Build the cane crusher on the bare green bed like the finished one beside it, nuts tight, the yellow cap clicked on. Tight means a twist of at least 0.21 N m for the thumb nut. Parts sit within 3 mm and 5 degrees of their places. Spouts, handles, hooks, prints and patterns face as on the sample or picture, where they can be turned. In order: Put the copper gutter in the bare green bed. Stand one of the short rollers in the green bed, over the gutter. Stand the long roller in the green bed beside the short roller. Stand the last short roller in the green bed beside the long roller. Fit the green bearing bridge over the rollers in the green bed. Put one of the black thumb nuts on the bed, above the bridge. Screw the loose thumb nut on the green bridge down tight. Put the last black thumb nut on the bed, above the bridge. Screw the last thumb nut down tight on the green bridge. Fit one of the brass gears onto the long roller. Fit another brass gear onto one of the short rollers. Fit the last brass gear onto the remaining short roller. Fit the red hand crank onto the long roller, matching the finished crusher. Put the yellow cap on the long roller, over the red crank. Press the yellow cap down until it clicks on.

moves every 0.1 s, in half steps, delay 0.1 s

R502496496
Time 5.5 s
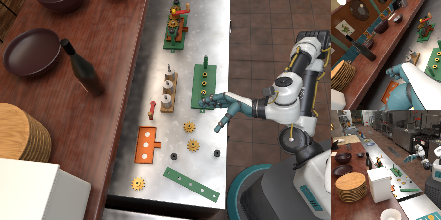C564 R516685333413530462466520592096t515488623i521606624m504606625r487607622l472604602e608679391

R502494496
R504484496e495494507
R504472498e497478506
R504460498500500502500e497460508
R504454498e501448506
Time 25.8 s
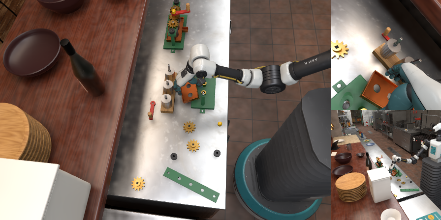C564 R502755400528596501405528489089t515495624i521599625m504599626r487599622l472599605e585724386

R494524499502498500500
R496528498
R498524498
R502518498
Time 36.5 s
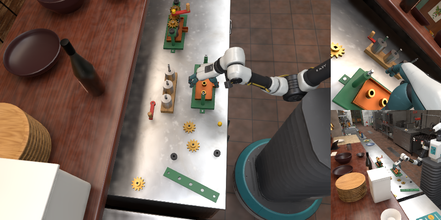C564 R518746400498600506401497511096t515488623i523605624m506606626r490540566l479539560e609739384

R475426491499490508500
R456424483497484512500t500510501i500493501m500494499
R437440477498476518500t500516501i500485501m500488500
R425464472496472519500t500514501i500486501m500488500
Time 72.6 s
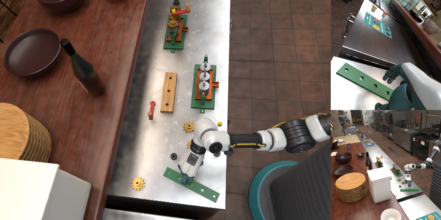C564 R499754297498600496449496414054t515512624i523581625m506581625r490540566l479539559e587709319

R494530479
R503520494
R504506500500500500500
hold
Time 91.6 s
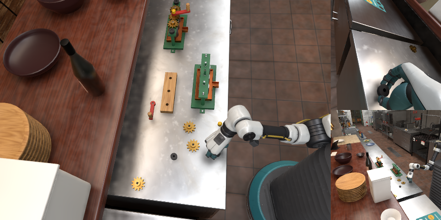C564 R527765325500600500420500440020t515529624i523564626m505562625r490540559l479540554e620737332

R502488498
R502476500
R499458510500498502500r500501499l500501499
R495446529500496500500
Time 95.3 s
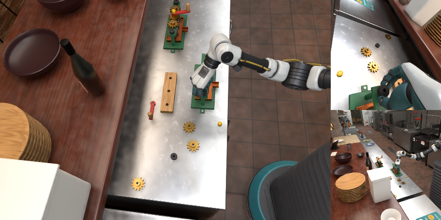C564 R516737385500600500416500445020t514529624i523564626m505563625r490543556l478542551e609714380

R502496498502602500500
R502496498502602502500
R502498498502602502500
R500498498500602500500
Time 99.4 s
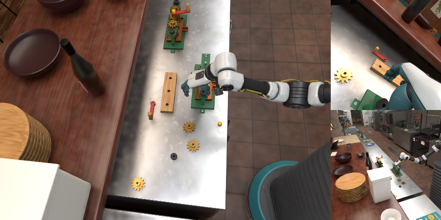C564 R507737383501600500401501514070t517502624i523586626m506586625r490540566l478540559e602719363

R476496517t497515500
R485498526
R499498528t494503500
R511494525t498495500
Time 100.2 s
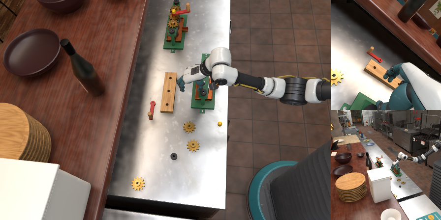C564 R505737390500600500401500514054t513517624i523586626m506586625r490540566l478540559e602717368

R528500481t503485500
R519498472t505487500
R507496467t507492500
R494496466t507497500
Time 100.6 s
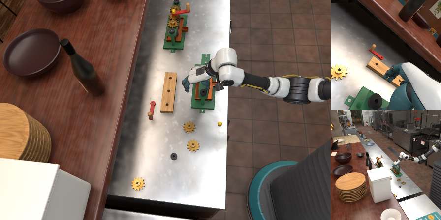C564 R510737387500600500401500513070t513501624i523586626m506586625r490540566l478540559e605720367

R485498475t504501500
R480498484t502504500
R477498494t499507500
R476496505t498508500
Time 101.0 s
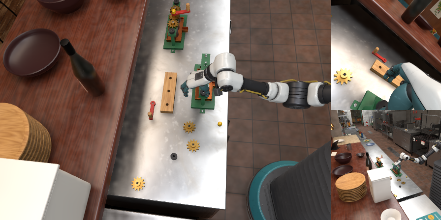C564 R507738383500600500401500513072t518499624i523586626m506586625r490540566l478540559e602719363

R479496514t496509500
R486496524t494510501
R497496530t491509501
R508498533t488508500
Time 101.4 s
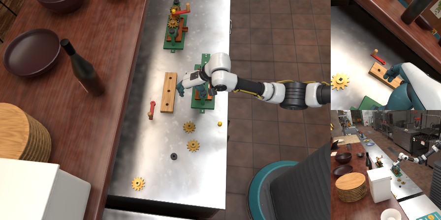C564 R502737385500600499401500514061t524510625i523586626m506586625r490540566l478540559e599716364

R519500530t486503499
R528500519t489497499
R533498505t493492500
R533496490t497491500
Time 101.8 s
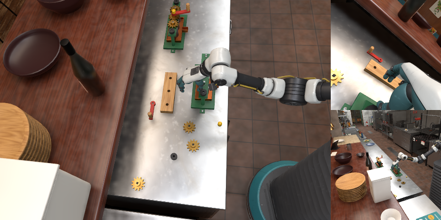C564 R506738390500600500401500514057t510515624i523586626m506586625r490540566l478540559e603718368

R524496481t503494500
R515496474t506494500
R505498471t508496501
R497496468t510498501
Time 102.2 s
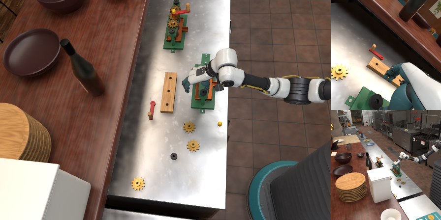C564 R510738387500600500401500513065t507506623i523586626m506586625r490540566l478540559e605720367

R487496473t511501501
R476496480t510505501
R471496491t507508501
R472496503t503510500
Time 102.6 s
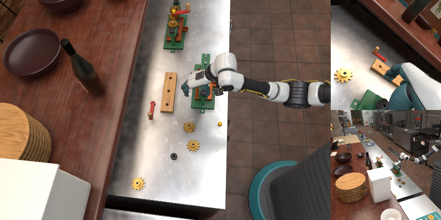C564 R507738383500600500401500513071t518500624i523586626m506586625r490540566l478540559e602719363

R477496514t500510500
R486496524t497509500
R497496528t495507500
R509496529t492503500
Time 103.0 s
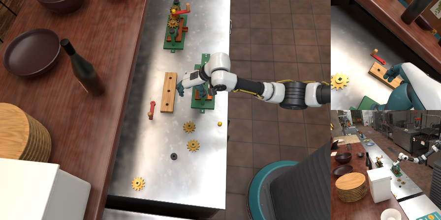C564 R502738385500600500401500514060t523511624i523586626m506586625r490540566l478540559e599716364

R519498524t490499500
R528498517t490495500
R533500507t492490500
R533500492t495487500
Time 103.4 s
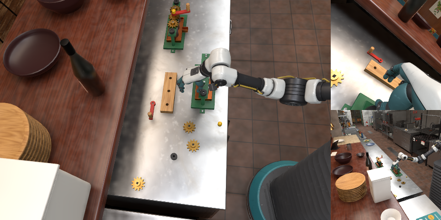C564 R505738390500600500401500514053t514519624i523586626m506586625r490540566l478540559e602717368

R528500481t499486500
R519498472t502488500
R511498475t505491500
R504496483t507495500
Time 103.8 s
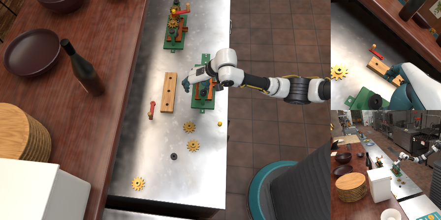C564 R510738387500600500401500513067t508505624i523586626m506586625r490540566l478540559e606720368

Rt508499501
Rt506502501
Rt504504501
Rt503505500
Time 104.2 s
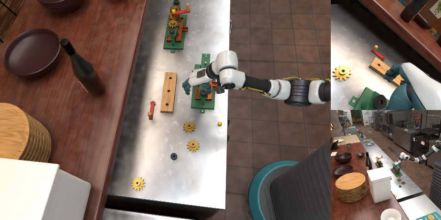C564 R510738386500600500401500513071t515501624i523586626m506586625r490540566l478540559e606720367

Rt502506500
R499496490t501507500
R492496483t501507500
R484496478t501508501
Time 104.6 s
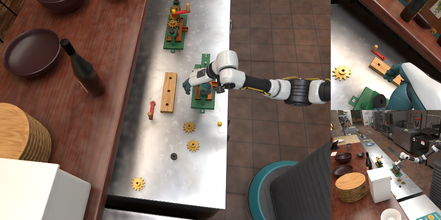C564 R510738385500600500401500513069t515502624i523586626m506586625r490540566l478540559e605721366

R476496482t502509501
R473496491t501511501
R472496503t500513500
R477496514t497512500
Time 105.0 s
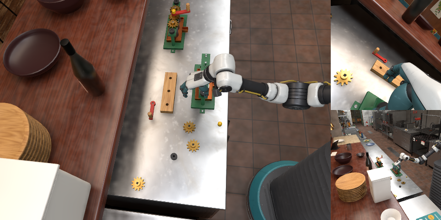C564 R506738382501600500401501514067t519504625i523586626m506586625r490540566l478540559e601719363

R485496526t495509500
R497496530t494505500
R509496529t493500500
R520496522t493497500
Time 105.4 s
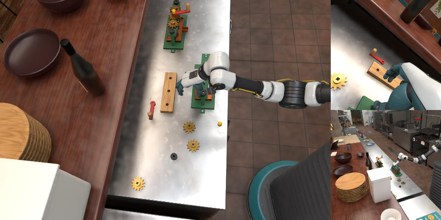C564 R502738387500600500401500514054t518517625i523586626m506586625r490540566l478540559e599716365

R528496513t494493500
R531498505t496490500
R531498493t498488500
R526498481t501487500
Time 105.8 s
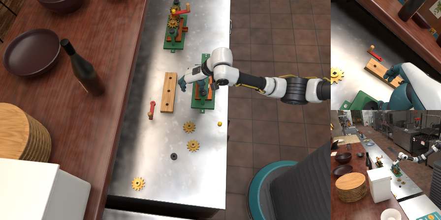C564 R507738390500600500401500514057t509514624i523586626m506586625r490540566l478540559e604718368

R519498474t504488499
R507498469t507491499
R497496468t508495500
R487496473t509499501
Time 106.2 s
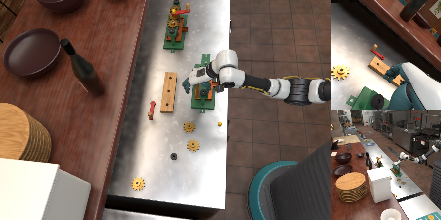C564 R510738386500600500401500513070t510502623i523586626m506586625r490540566l478540559e605721366

R478496480t508502501
R473496491t506505501
R472496503t503508500
R477496514t500509500
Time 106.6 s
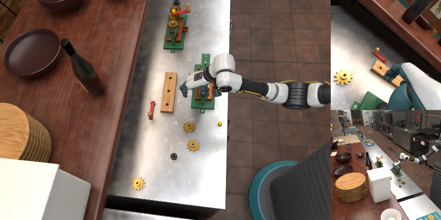C564 R506738383501600500401501513073t519499624i523586626m506586625r490540566l478540559e601719363

R486496522t497510500
R497496528t494509500
R509496531t492506500
R519498528t490501500
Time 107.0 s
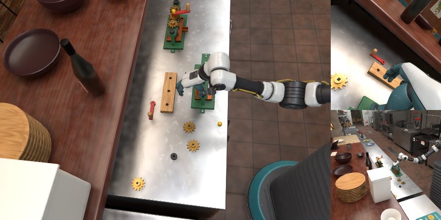C564 R502738386500600499401500514059t524512624i523586626m506586625r490540566l478540559e599716365

R528500519t488496501
R533500509t488491501
R536502496t489486500
R533502484t491480500
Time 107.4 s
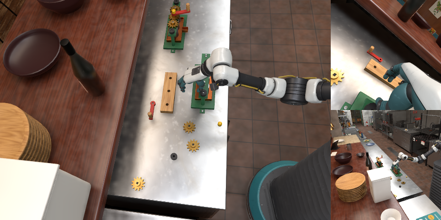C564 R506738390500600500401500514049t513522624i523586626m506586625r490540566l478540559e604718368

R521500474t499481500
R513496472t506503501i501489500m500488500
R510496483t508500501
R517498492t507499501i500489500m500493500
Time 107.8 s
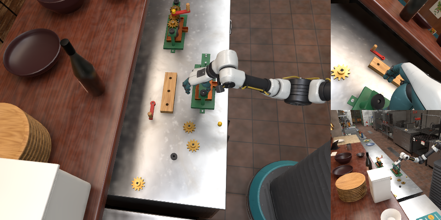C564 R510738386500600500401500514059t508506624i524580626m506580626r490540566l478540559e606721368

R525498493t507499501i500499500
R529498493t503509500i499497499m500497499r500500499
R528496495t502523498i499492498m500490497r500500497l501500498
R518496496500482500500t500500499i500498500m500498500r500500501l501499500
